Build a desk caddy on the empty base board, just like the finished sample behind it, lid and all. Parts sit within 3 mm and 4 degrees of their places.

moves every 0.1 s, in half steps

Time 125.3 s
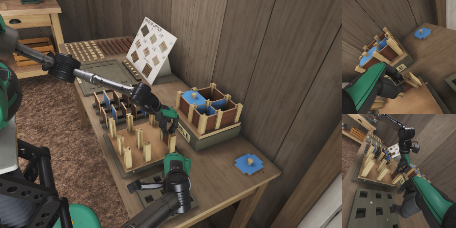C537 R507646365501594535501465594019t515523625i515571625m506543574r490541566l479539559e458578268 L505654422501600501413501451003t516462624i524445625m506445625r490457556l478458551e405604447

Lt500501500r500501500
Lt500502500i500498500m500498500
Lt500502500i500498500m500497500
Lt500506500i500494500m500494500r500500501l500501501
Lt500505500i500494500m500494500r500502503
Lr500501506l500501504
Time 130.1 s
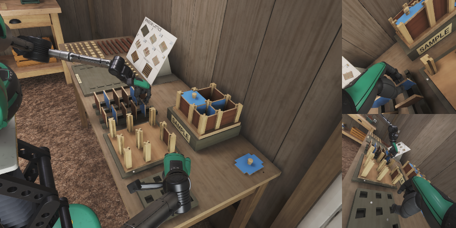C537 R507646365501594535501465594019t515523625i515571625m506543574r490541566l479539559e458578268 L474657475499600500412500453004t515464625i524445626m506445626r491460566l478461559e369600476

Lt500497499i499502499m500501499
Lt501491497i498503498m500503498r499500498l501500499
Lt501484494i498504497m500505496r500500497l501500497
L500498500i499506498r500500497
L500492500i499507498m499507497r500500497l501500497
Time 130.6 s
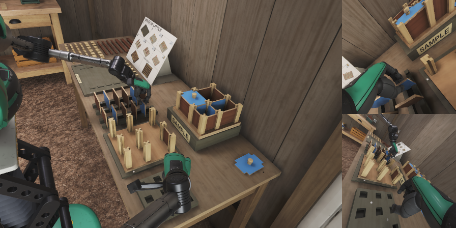C537 R507646366501594535501465594019t515523625i515571625m506543574r490541566l479539559e458578268 L474657475499600500412499453002t515462624i524445625m507445625r490460563l479461557e369600476

L500486500r500500497
L500476500i498508497r500500497l500499498
L500466500i498507497r500500497l500500498
L500456496498500503500
L503450490497500510500r500499497l500499498
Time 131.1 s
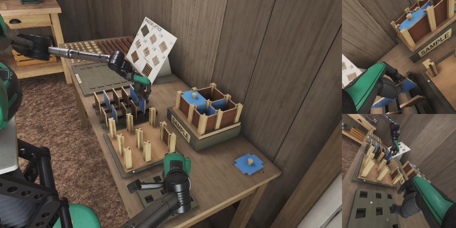C537 R507646366501594535501465594019t515523625i515571625m506543574r490541566l479539559e458578268 L474650475499600500412499452001t515462624i524446625m506446625r491460559l479460553e369598477

L509442475494500515500
R500500500 L516440456492500518500e554480499
L522446434490500522500r499499499l500499499
L526458418491500525500
L528470408491500525500
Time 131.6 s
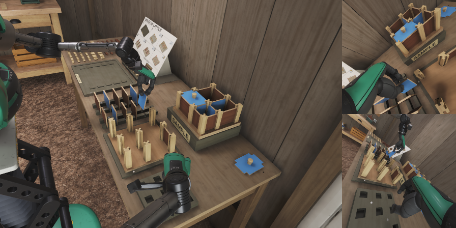C537 R507646366501594535501465594019t515523625i515571625m506543574r490541566l479539559e458578268 L478636462482598493414481453001t515462624i524446625m506446625r490459557l478459551e383594475

L528480403489500524500r500498499
L528488403489500524500
L530490404489500524500
L530492404489500524500
L529494401490500522500e573472441
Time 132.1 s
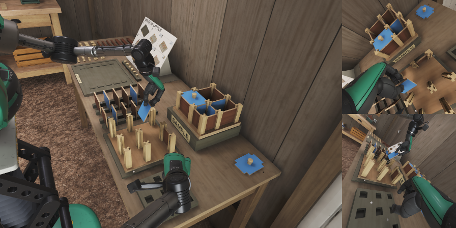C537 R507646366501594535501465594019t515523625i515571625m506543574r490541566l479539559e458578268 L484633436462591484421458455001t515462624i524446625m506446625r490457556l478458551e404593461

L527494405490500522500e570462443
L526492414491498520500e563466439
L522496425492498518500
L518500441495500513500
L509506468496500507500
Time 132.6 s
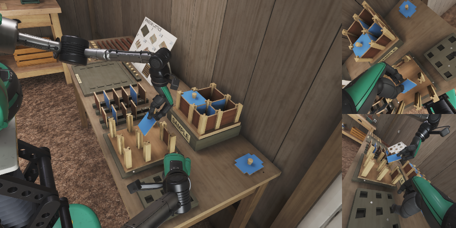C537 R507646365501594535501465594019t515523625i515571625m506543574r490541566l479539559e458578268 L490631415447581477430442458001t515462624i524446625m506446625r490457556l478458551e418586445

L502510489
L499508502
hold
hold
hold
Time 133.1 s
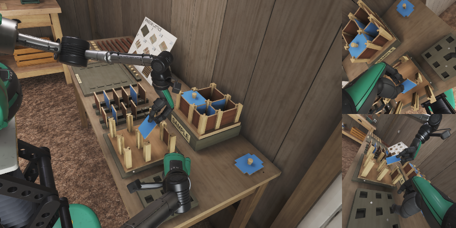C537 R507646366501594535501465594019t515523625i515571625m506543574r490541566l479539559e458578268 L490633414446581476430441459001t515462624i524446625m506446625r490457556l478458551e419586444

hold
hold
hold
L501500498503502495500
L500502496507502492500
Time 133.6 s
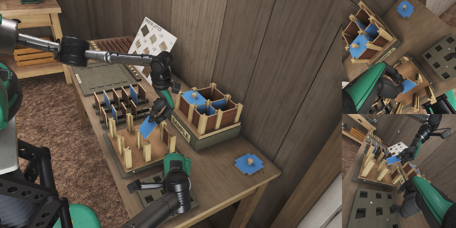C537 R507646366501594535501465594019t515523625i515571625m506543574r490541566l479539559e458578268 L491633414448582478429444459001t515462624i524446625m506446625r490457556l478458551e419586444

L500504496506502494500
L501506498504502498500
L501508498502502501500
L500508496503502502500
L503504495502500501500
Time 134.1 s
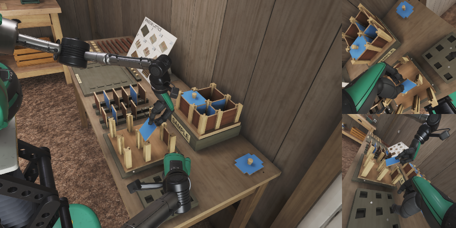C537 R507646366501594535501465594019t515523625i515571625m506543574r490541566l479539559e458578268 L491635413448583482427446458001t515462624i524446625m506446625r490457556l478458551e419587443

L503502495
L500502500497496498500
L497502505493496496500
L497502510491498495500
L498502508491500495500
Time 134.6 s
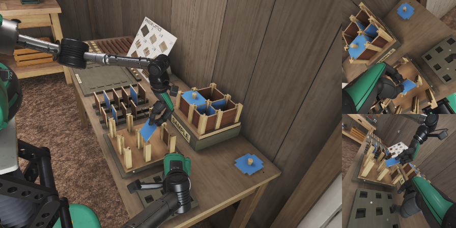C537 R507646366501594535501465594019t515523625i515571625m506543574r490541566l479539559e458578268 L491636413451584477427446459001t515462624i524446625m506446625r490457556l478458551e417588445

L498502503494502494500
L496498500500502493500
L493494496507502488500
L487492495511500481500
L482490492515500474500
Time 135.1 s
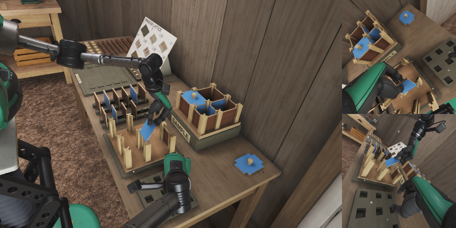C537 R507646365501594535501465594019t515523625i515571625m506543574r490541566l479539559e458578268 L489635413461590480421456458001t515462624i524446625m506446625r490457556l478458551e414591449

L478490490517500471500
L476490486519500467500
L474492485520500465500e470510529
L474494485520500465500e471508527
L474498485519500467500
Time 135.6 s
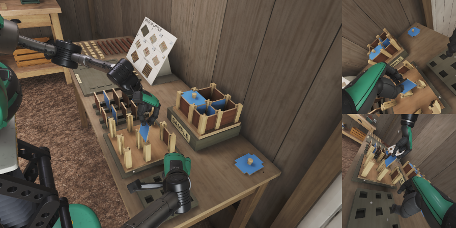C537 R507646365501594535501465594019t515523625i515571625m506543574r490541566l479539559e458578268 L484633410490599497412490454001t515462624i524446625m506446625r490457556l478458551e406595457

L477508487516500472500
L483512490510500478500
L490510494507500488500
hold
L500500500500500500500
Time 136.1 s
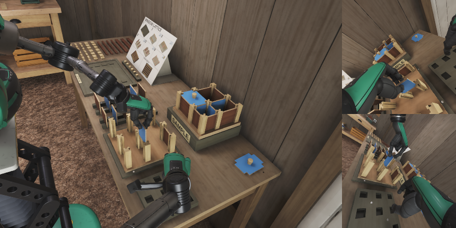C537 R507646366501594535501465594019t515523625i515571625m506543574r490541566l479539559e458578268 L481635408503600504412505454001t515462624i524446625m506446625r490457556l478458551e402597459

hold
hold
hold
L502516501
L502534504
L501554503498500499500
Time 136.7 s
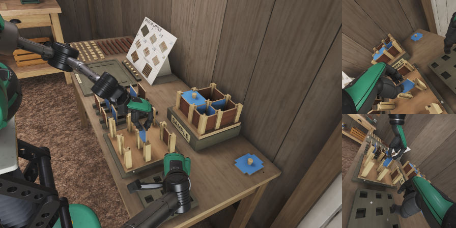C537 R507646365501594535501465594019t515523625i515571625m506543574r490541566l479539559e458578268 L482639409503600504412505454001t515462624i524446625m506446625r490457556l478458551e401598459

L499564502t501487496m500508496
L500562500e491516495
L500552500e496510495
L500534500500500500500
L498522499t500490497i499505498m499506497
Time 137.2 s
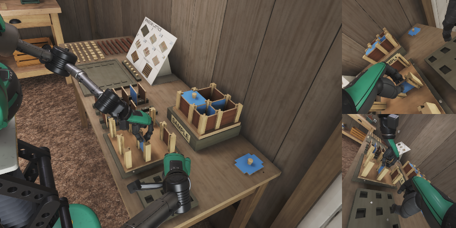C537 R507646366501594535501465594019t515523625i515571625m506543574r490541566l479539559e458578268 L482653409503600503412505454001t515462624i524446625m506446625r490457556l478458551e399602458

L500510500t500497499i500502499m500502499
Lt500501500i500499500m500499500
Lt500501500i500499500
Lt500501500i500498500m500498500
Lt500502500i500497500m500497500
Lt500506500i500494500m500493500r500501501l500501501
